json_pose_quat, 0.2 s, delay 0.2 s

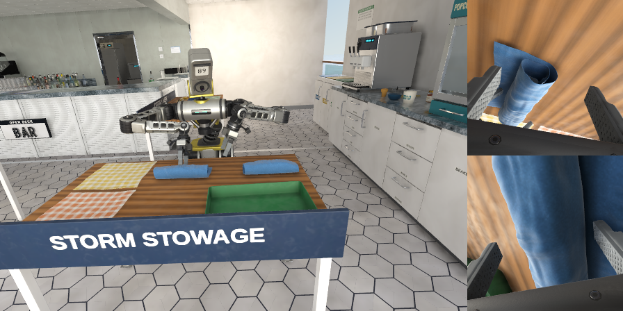R 404 -76 859, 59 0 -81, -81 0 -59, 100. L 409 146 934, 8 -42 -91, 98 17 0, 92. Base. Camera 1579 246 1377, -93 -4 -38, -2 100 -6
{"right": {"position": [0.404, -0.076, 0.859], "rotation": [0.220, -0.672, 0.671, -0.221], "gripper": 0.100}, "left": {"position": [0.409, 0.146, 0.934], "rotation": [0.168, 0.628, 0.748, -0.138], "gripper": 0.092}, "base": [0.000, 0.000, 0.000]}

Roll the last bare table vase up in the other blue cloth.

{"right": {"position": [0.414, -0.076, 0.854], "rotation": [0.129, -0.696, 0.695, -0.129]}}
